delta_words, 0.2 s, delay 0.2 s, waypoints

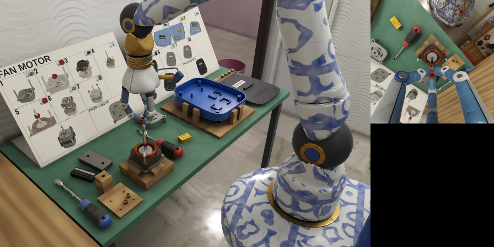R -101 488 707, 0 100 0, -45 0 -89, 12, tips 0 -13 146, 11 6 146, -13 8 146. Base. Camera 682, 1 58 81, 100 -1 0

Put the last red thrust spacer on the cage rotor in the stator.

R down 10 tipaway 0 close 12t500509496i488495494m512492493 B500500500
